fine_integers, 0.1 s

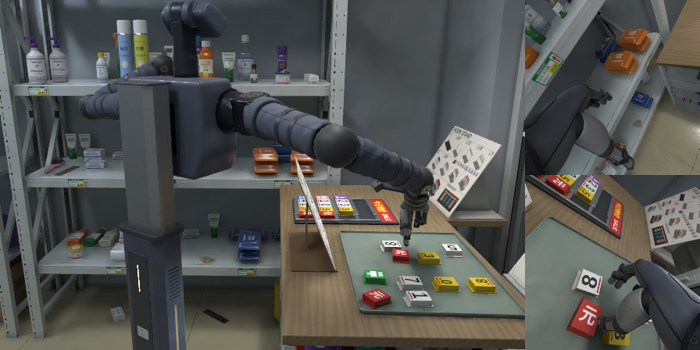R 311 -582 61, 1 0 -100, 94 35 0, 56, tips 15 11 124, 24 82 125, 6 82 125, -10 40 66, -22 39 59. L 383 325 330, 0 0 -100, -100 0 0, 96, tips 15 12 123, 21 -106 124, 4 -106 125, -12 -107 122, -28 -104 102. Base. Camera -928 -968 571, 79 56 -26, 58 -81 0
31123,-58179,6102,17930,25708,-9,5629,1471,1090,12446,2352,8217,12527,600,8221,12527,-972,4006,6600,-2158,3898,5940,38303,32482,32956,22221,-22200,11,9600,1510,1203,12307,2108,-10569,12422,402,-10622,12529,-1250,-10690,12154,-2810,-10439,10221,0,0,0

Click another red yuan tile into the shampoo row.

28253,-58216,4697,17709,25910,106,5635,1485,1033,12444,2350,8235,12528,597,8233,12527,-974,4011,6585,-2125,3940,5863,38389,32468,32876,22214,-22201,7,9600,1509,1203,12307,2108,-10568,12423,402,-10621,12530,-1250,-10690,12154,-2809,-10438,10221,-4,0,-2
